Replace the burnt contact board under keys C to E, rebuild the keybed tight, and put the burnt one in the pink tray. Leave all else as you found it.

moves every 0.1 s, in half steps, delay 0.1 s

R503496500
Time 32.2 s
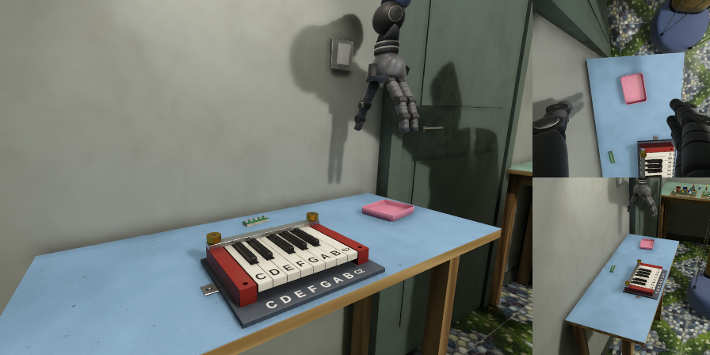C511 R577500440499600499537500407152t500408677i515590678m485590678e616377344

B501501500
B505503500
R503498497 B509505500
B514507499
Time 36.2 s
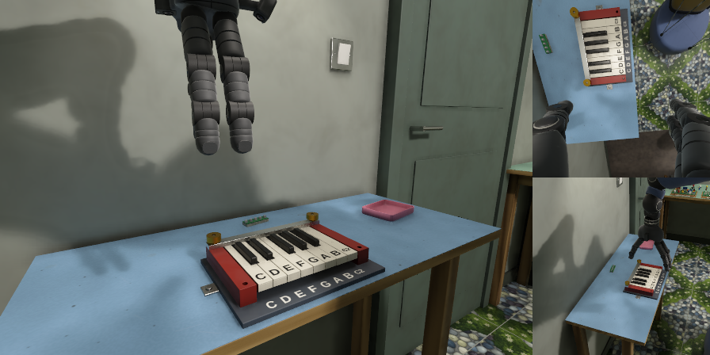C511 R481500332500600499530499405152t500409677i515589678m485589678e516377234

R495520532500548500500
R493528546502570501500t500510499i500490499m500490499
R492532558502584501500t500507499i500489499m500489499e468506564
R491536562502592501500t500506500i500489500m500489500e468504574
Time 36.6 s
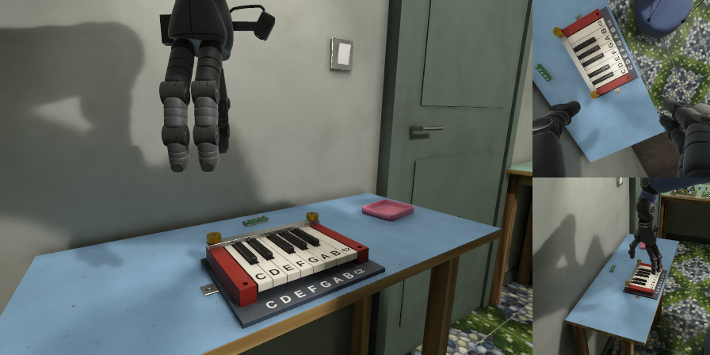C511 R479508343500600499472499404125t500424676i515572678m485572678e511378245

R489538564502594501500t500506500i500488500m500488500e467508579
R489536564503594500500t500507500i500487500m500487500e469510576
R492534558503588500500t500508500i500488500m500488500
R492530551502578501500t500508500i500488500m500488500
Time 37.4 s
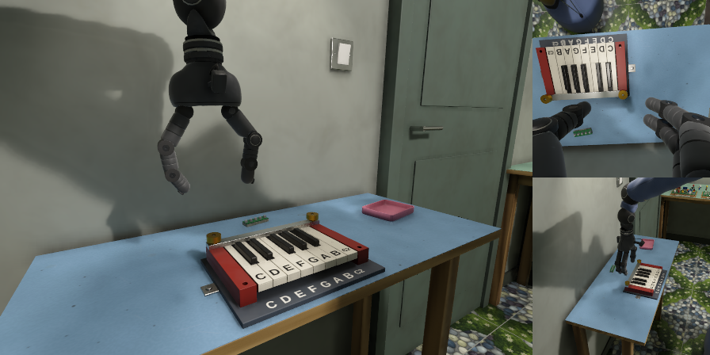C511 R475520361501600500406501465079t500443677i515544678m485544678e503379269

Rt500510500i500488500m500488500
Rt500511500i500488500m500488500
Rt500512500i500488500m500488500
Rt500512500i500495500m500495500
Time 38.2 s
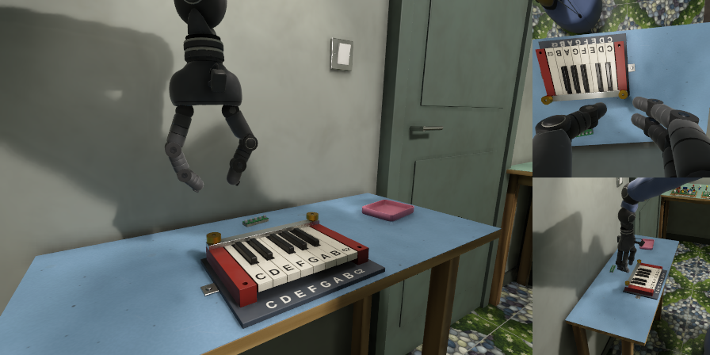C511 R475519361500600500407500464037t500468677i515527678m485527678e503379268

Rt500502500i500499500m500499500
Rt500507498i500495499m500495499
R503502500t500502500i500502500m500502500
R503510500502502501500t500505499i500497499m500497499
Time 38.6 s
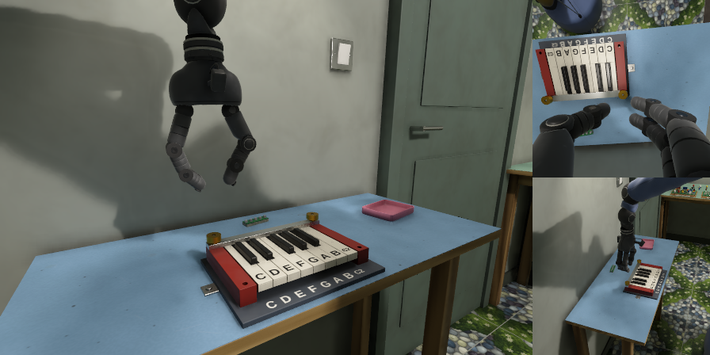C511 R475520361500600500406500465029t500473676i515524677m485524677e503379268

R503526500500506503500t500499501i500502501m500502501
R501546498499508502500
R503562500500510500500
R503570500502510501500
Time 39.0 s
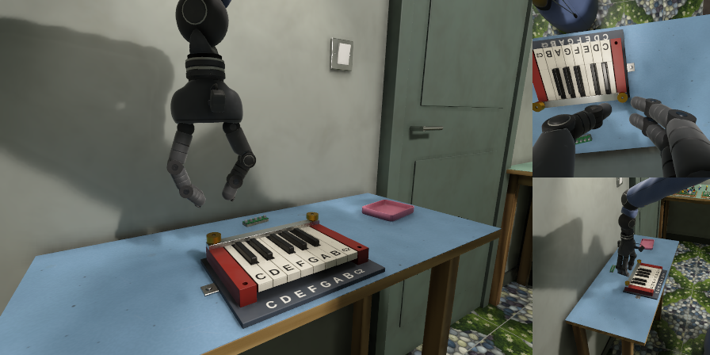C511 R475532361500600500404500471031t500472676i515525678m485525678e500385270

R501564498500510503500m500501500
R503546497500508503500
R504530498t500505500i500494500m500494500
R504516498m500494500
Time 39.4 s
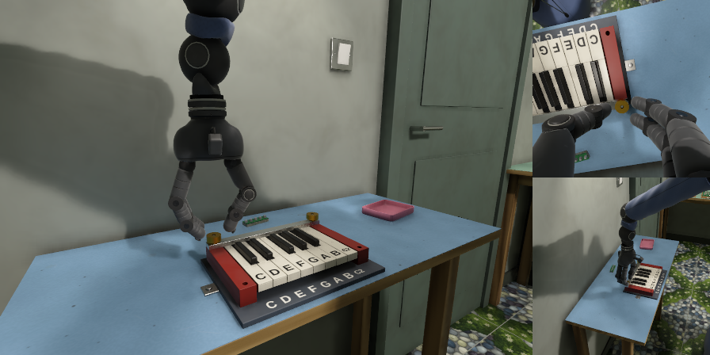C511 R475542361499600500403499475030t500473677i515525678m485525678e496393272

R503506500
Rt500505500i500494500m500494500
Rt500505500i500494500m500494500
Ri500494500m500494500
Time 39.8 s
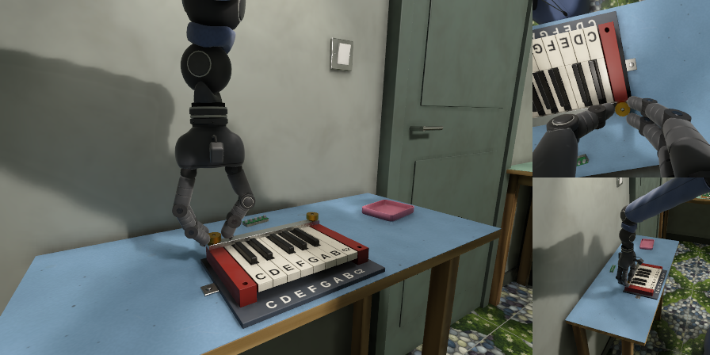C511 R475543361499600500403499475016t500479677i515518679m485518678e496394272

R503498497t500499500i500499499m500494499
Rt500503499i500496498m500497499
Rt500509497i500493497m500494498
Rt500515494i500489496m500491496
hold
R503496500500482500500m500491496
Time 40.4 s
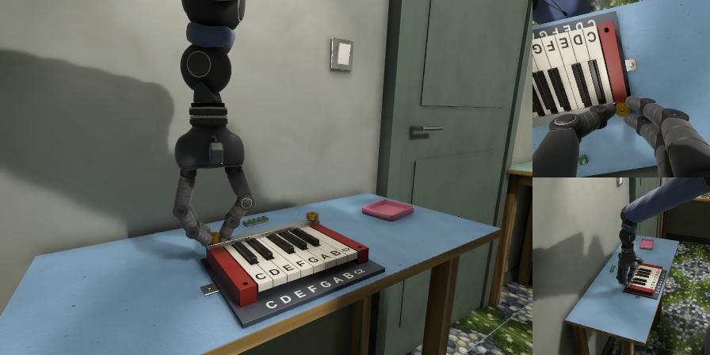C511 R475543361499600500403499475012t500481676i515516678m485515678e496394272

R503496500500444500500i500489496m500490496
R501496498501414498500
R501496498501404498500t500514495i500488496m500489496
R501496498500402500500t500516494i500486495m500487495
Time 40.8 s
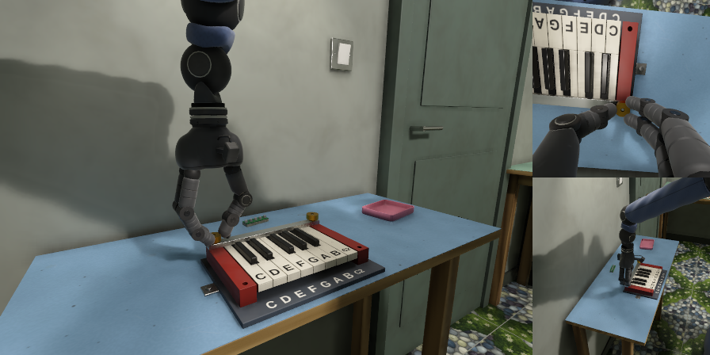C511 R475543361499600500425500434012t500481676i515516678m485515678e494401268

R501496498500402500500t500518492i500485494m500486494e491538492
R501496498500400500500
R503496497500402500500
R503496497500402500500
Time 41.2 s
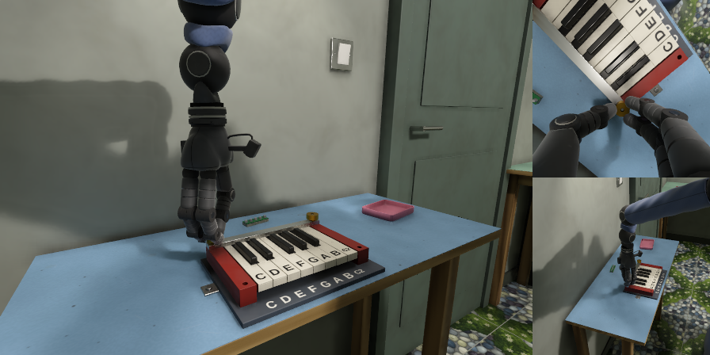C511 R474543361499600500500500400011t500481676i515515678m485514678e493408264

R503496497501402498500
R503496497501402498500
R503494497498402499500
R503496497498404499500
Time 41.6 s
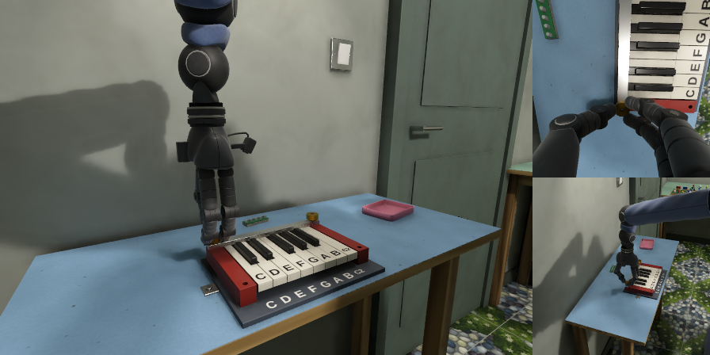C511 R474543361499600501561501421011t500481676i515515678m485514677e492417260

R503496497500404500500e495530496
R503496497500402500500
R503496497500402500500
R503496497501404498500
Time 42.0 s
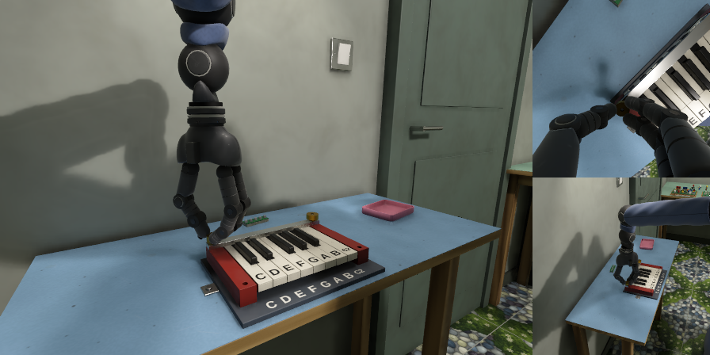C511 R474543361499600500599501483011t500481676i515515678m485514677e491424258

R503496497501406498500
R503496497500406500500
R503496497498406499500
R503496497500408500500e498498509
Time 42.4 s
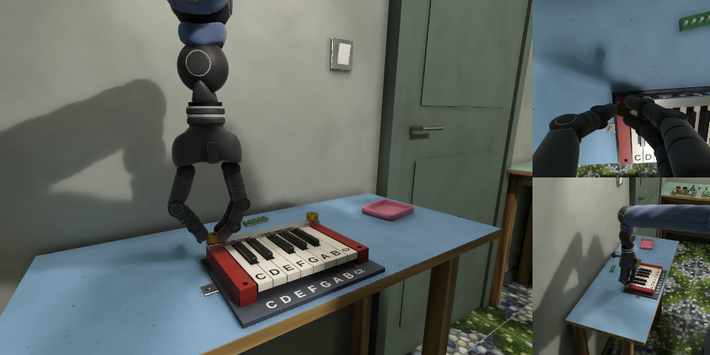C511 R474543360499600500585501553011t500482676i515515678m485514677e491431256

R503496497500412500500e499478507
R504496498500412500500
R503496497501412498500
R503496497501416498500e499506502
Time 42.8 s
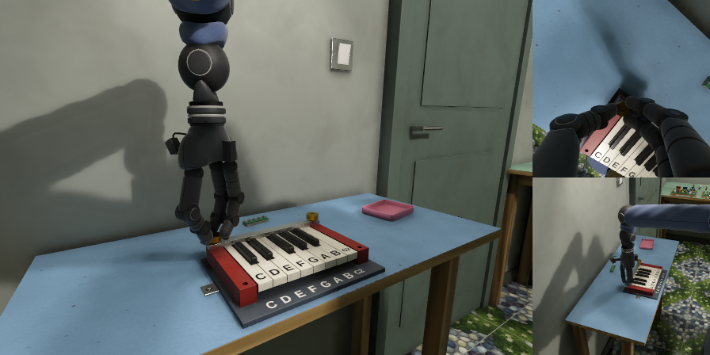C511 R474543360499600500532500595010t500482676i515516678m485514677e491431256

R503496497500414500500e499478514
R503496500500410500500
R503496500500408500500e497518500
R501496498500410500500e497504503
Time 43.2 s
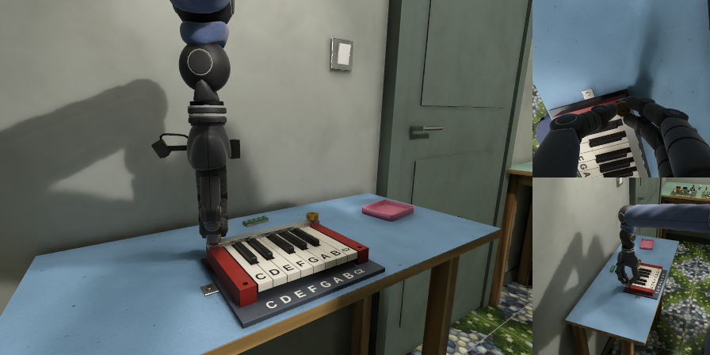C511 R475543360499600500466499594010t500483675i515516678m485514677e491430256

R501496498500412500500t500515494m500487495e498484512
R501498498500412500500t500507498i500493498m500494498e498496509
R501498498501410498500t500499500i500501500m500501500
R501498498501422498500t500498500i500502500m500502500
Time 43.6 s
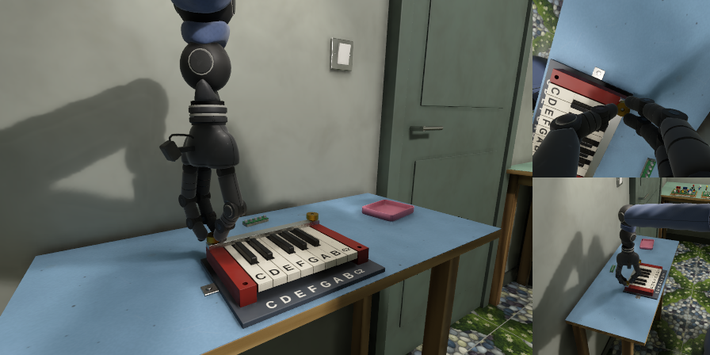C511 R475543360499600500414499551010t500482676i515515678m485515678e491430256

R501498498500458500500t500497500i500503500m500503500
Rt500497500i500504500m500504500
R503498497t500494500i500507500m500508500
Rt500493500m500508500
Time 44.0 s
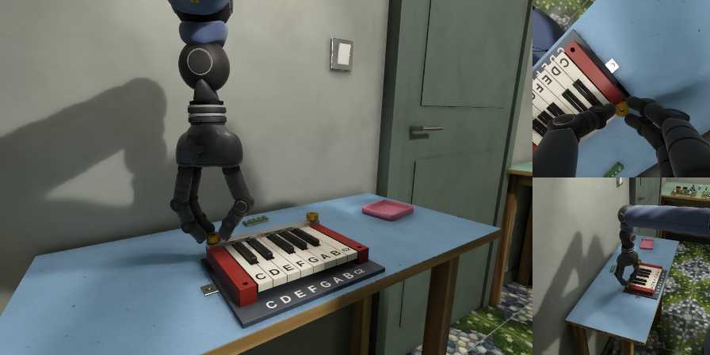C511 R475543360499600500403499526019t500478676i515520678m485519678e491432256

Rt500496501m500508501
R503496500500516500500t500499501m500503501
R503496500499552502500m500500501e498482509
R503494500499582502500m500498500
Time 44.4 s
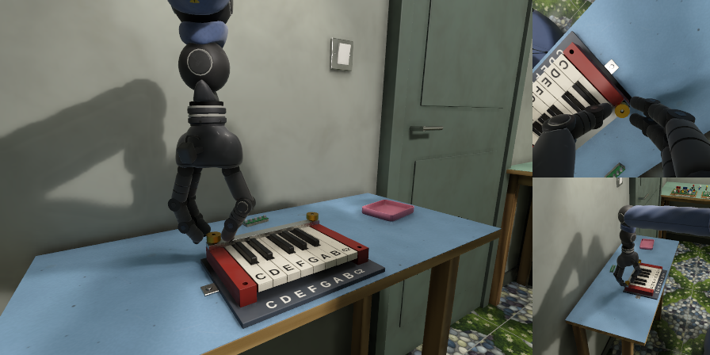C511 R475543360499600500407499536029t500474676i515524678m485526678e491429256

R503494500500592500500
R501496498502594501500e501472508
R503496497502592501500
R504494498499592502500
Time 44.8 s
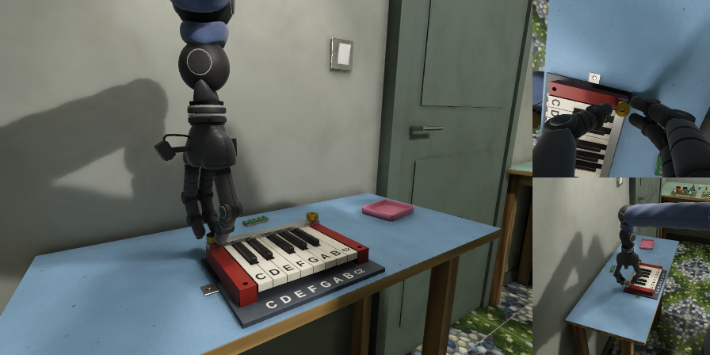C511 R474543360499600500452499588027t500474677i515524678m485524678e492422258

R503496500499594502500
R500496500500596500500e500472516
R501496498502596501500
R501494498502598501500
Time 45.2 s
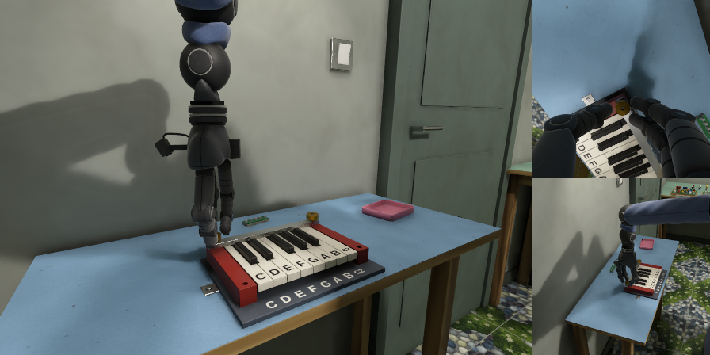C511 R474543360499600500523500597027t500474677i515524678m485524678e492416260

R501496498500596500500e502470520
R500496500499596502500
R502496501500598503500
R503496503502598501500e504470521
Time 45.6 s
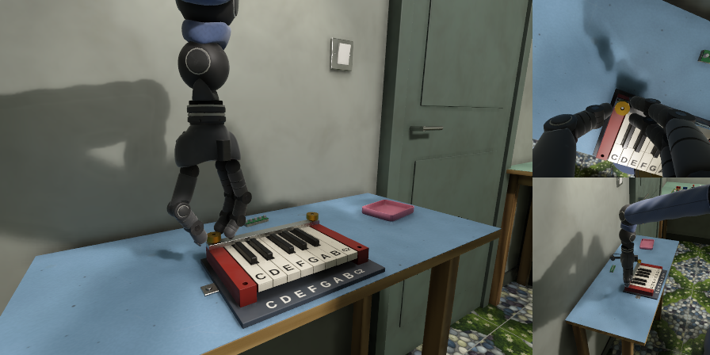C511 R474543360499600500583501556027t500474677i515524678m485524678e493408264

R501496498500596500500
R501496498500596500500
R503496500500598500500e504468527
R504496501500598500500
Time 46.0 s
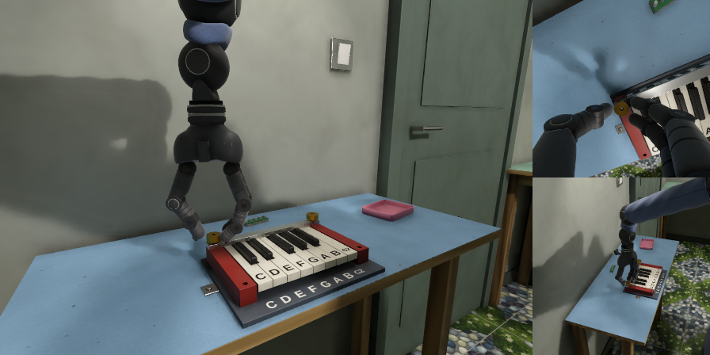C511 R474543360499600500599501485027t500474677i515524678m485524678e495400268

R503496500502596501500
R503496500502598501500e506468531
R503496500499598502500
R506496499499598502500
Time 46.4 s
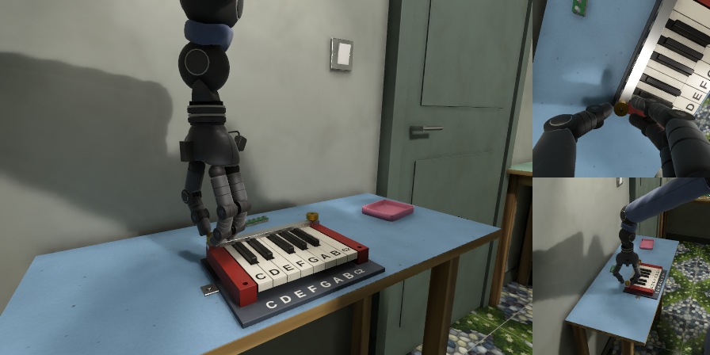C511 R474542361499600500554500416027t500474677i515524678m485524678e497391275

R506496499500596500500
R504496498500596500500e509470536
R503498500502598501500
R503498500502598501500
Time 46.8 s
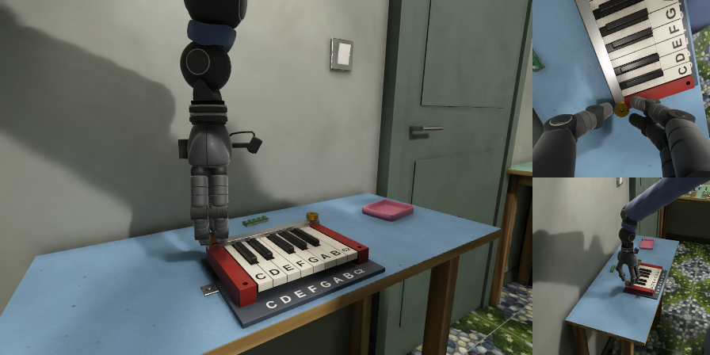C511 R475543361499600500492500400027t500474677i515524678m485524678e499383281

R504498498500596500500e510472542
R504498498500596500500
R504500498500598500500t500505500i500495500m500494500
R503500497500596500500
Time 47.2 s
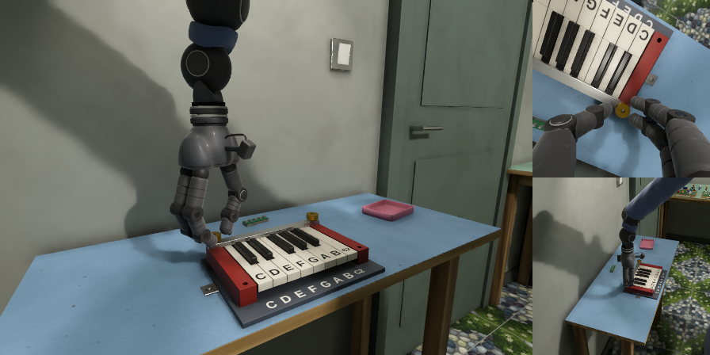C511 R475543360499600500420499440026t500475677i515523678m485523678e502376289

R501498498502586501500t500505500i500495500
R503496500502548501500t500505500i500495500m500500499
Rt500505500i500495500
R503496497t500505500i500499500
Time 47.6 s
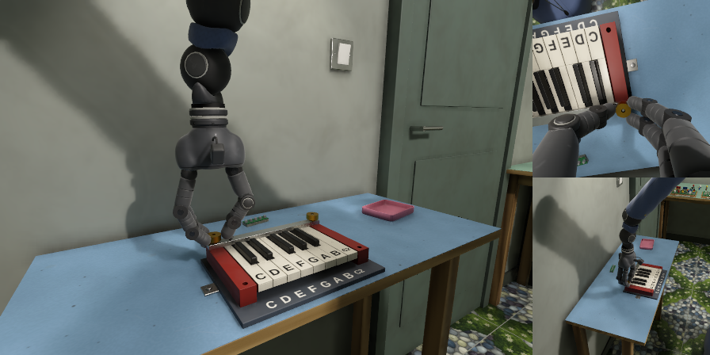C511 R475543361499600500403499476017t500480677i515519679m485520678e504372293

Rt500504498i500496498m500495499
R501498498500488500500t500509496i500492497m500491498
R501498498500450500500t500510495i500490496m500490497e488520496
R501496498500416500500t500510496m500491498
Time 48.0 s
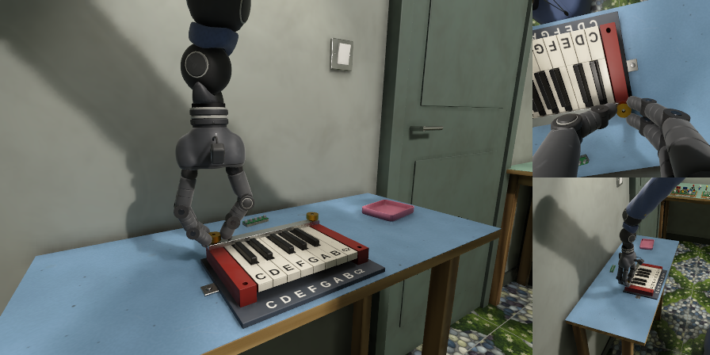C511 R475543360499600500408499460013t500482676i515517678m485518677e504373291

R501496498500404500500t500511496
R501496498500404500500t500513494i500490496m500490497
R501494498500402500500t500515493i500490496m500489496
R501494498498402499500
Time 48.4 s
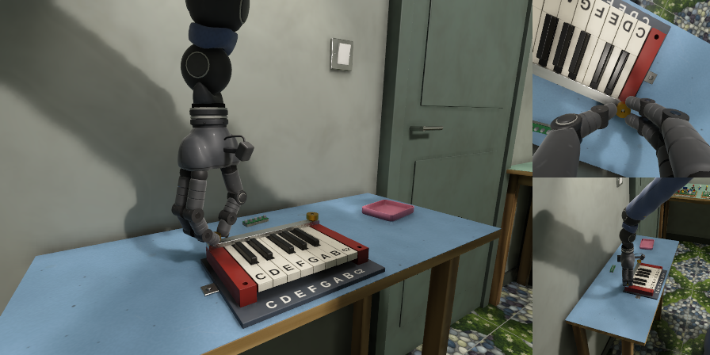C511 R474543361498600500460500408012t500482676i515516677m485517678e500381283

R503496497500404497500
R503494497500402500500i500491497e485544475
R504494495500400500500
R504496495500402500500
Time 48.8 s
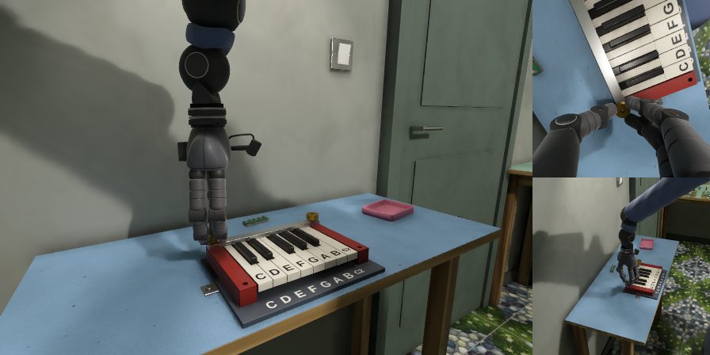C511 R474543361499600500524500403012t500481676i515515677m485516677e497390275

R504494495500402500500e487542481
R504494495501404498500
R504494495501404498500
R504494495498402499500e487542487
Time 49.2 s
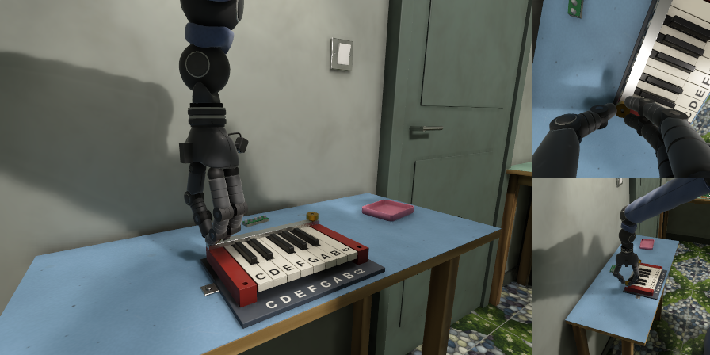C511 R474543361499600501589502454012t500481676i515515677m485516677e495398269

R504496495498404499500
R505494497500402500500e490540487
R507494495500402500500
R507494495501404498500
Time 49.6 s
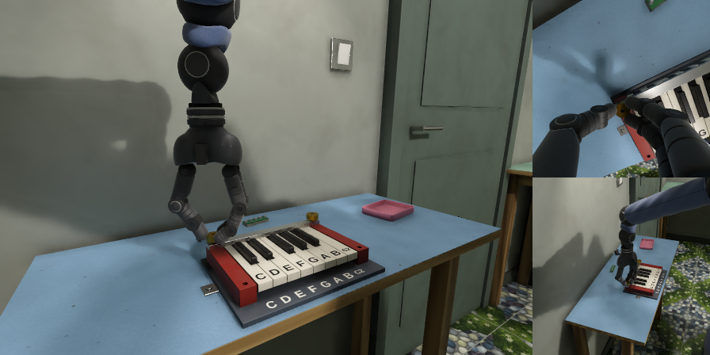C511 R474543361498600500598502517012t500481676i515515678m485516677e493406265

R507494495501402498500e493538489
R507494495498402499500
R507494498498404499500
R507494498501404498500
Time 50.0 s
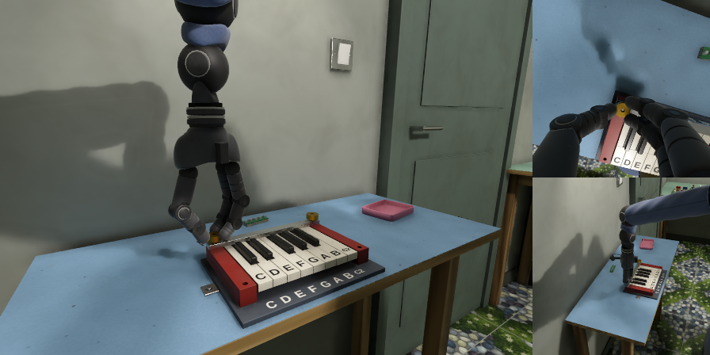C511 R474543360499600500553501585012t500482676i515515678m485516677e492414261

R507494498501404498500e494540495
R507494498500406500500
R507496501500408500500
R506494499501408498500e496536499
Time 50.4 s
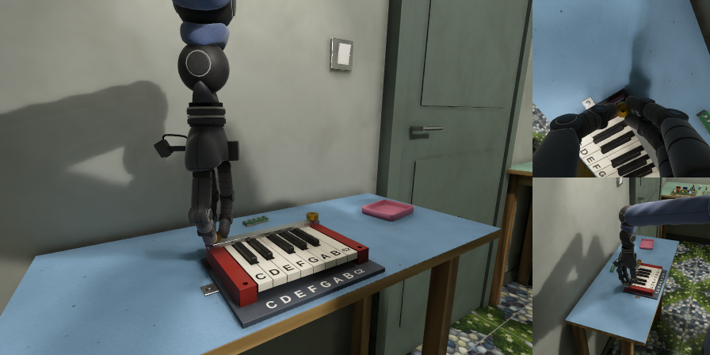C511 R474543360498600500483499599012t500482676i515516678m485517678e492422258

R506494499500406497500
R504494501498406499500
R504494501500406500500t500509497i500494498m500493498e496530502
R504494501500406500500t500502500i500499500m500499500
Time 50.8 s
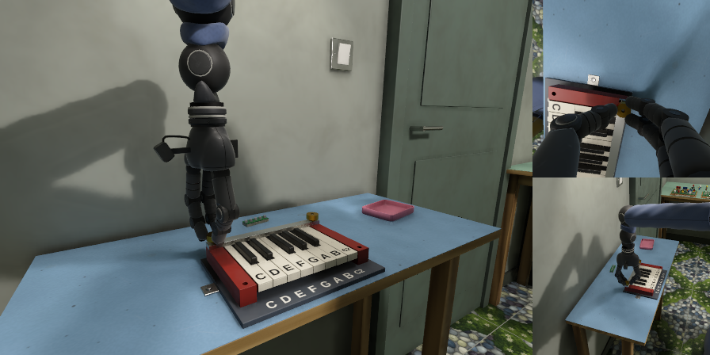C511 R475543360499600500428499570012t500482676i515516678m485517678e491428256

R503496500500414500500t500499500i500501500m500501500
R503496500500446500500t500498500i500503500m500503500
Rt500497499i500504499m500504499
R501496498500498500500t500495500i500506500m500505500
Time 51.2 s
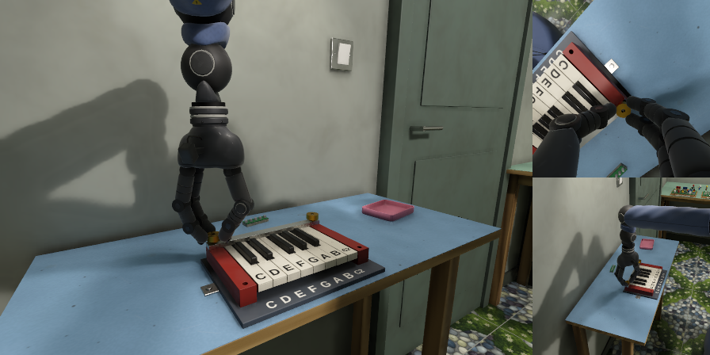C511 R475543360499600500403499526017t500480676i515518678m485520678e491432256

Rt500495500m500505500
Rm500503500
R503496500500506500500m500501500
R503496500500540500500e498490509
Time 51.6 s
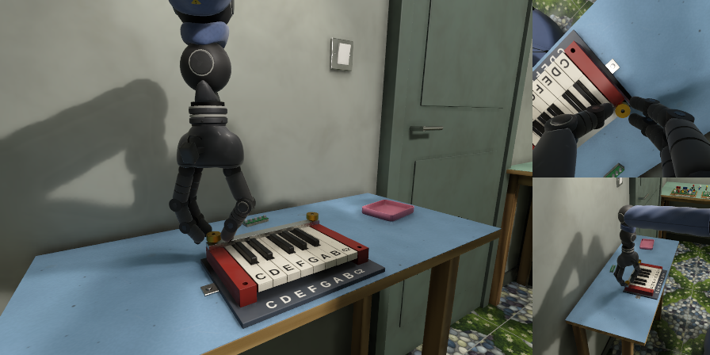C511 R475543360499600500404499528026t500475676i515523678m485524678e491432256

R501496498500576500500
R501494498502590501500e501472508
R503494497502592501500
R503494497499594502500
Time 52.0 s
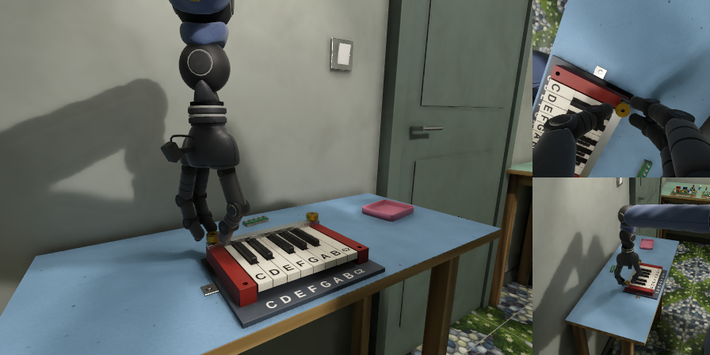C511 R475543360499600500439499579027t500475676i515523678m485524678e492425257

R503494500499594502500
R500496500500592500500e500474513
R501494498502594501500
R501494498502592501500
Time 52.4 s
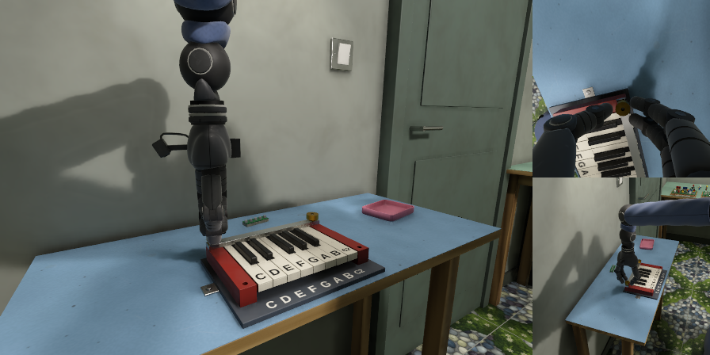C511 R475543360499600500507500600027t500475676i515523678m485524678e492419259

R501494498500594500500e501470521
R501496498499596502500
R502496501500598503500
R502496501502598501500e503468518
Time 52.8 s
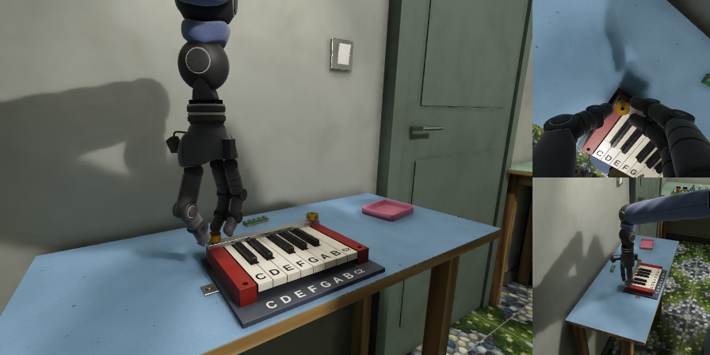C511 R474542360499600500565501576027t500475676i515523678m485524678e493411262

R501496498500598500500
R503496500500598500500
R502496501502598501500
R503496500502596501500e504468527
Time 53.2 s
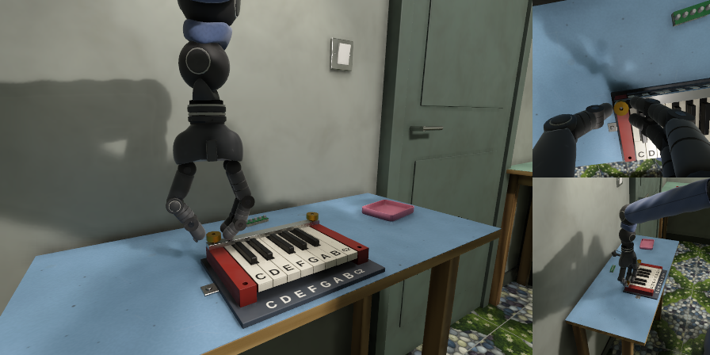C511 R474542360499600500599501511027t500475676i515523678m485524678e494403266

R503496500499596502500
R503496500499598502500
R503496500500598500500
R503496500500596500500e506472531
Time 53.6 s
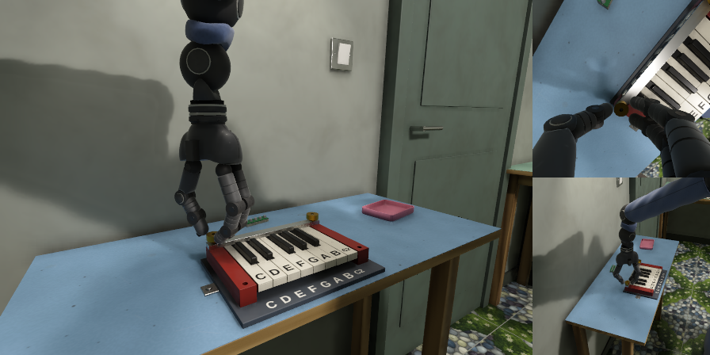C511 R474542361499600500580501440027t500475676i515523678m485524678e496395271

R504496501500598500500
R506496499500598500500e508468535
R504496498502598501500
R504496498502598501500
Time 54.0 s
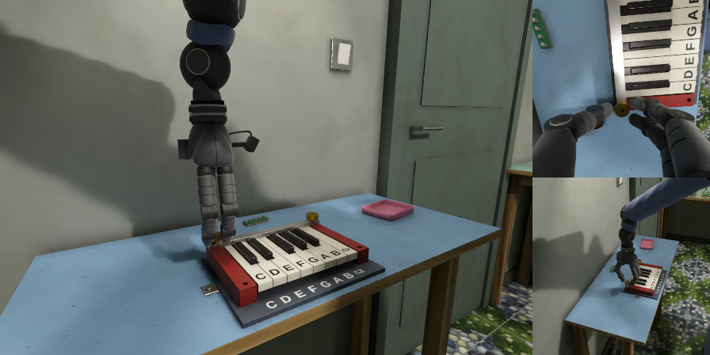C511 R474542361499600500509500400027t500475676i515523678m485524678e498386277

R504498498500598500500e510470539
R503498500500596500500
R503498500500596500500
R504498498500598500500t500504500i500495500m500496500
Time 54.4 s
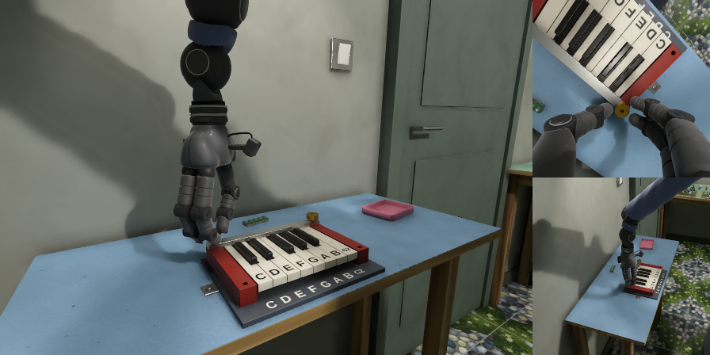C511 R475543361499600500446500416027t500475676i515523678m485524678e501379285

R503500497502598501500e512474546
R503500497502594501500t500504500i500494500m500496500
R501496498499562502500t500504500i500494500m500496500
R503496500499524502500t500504500i500494500m500496500
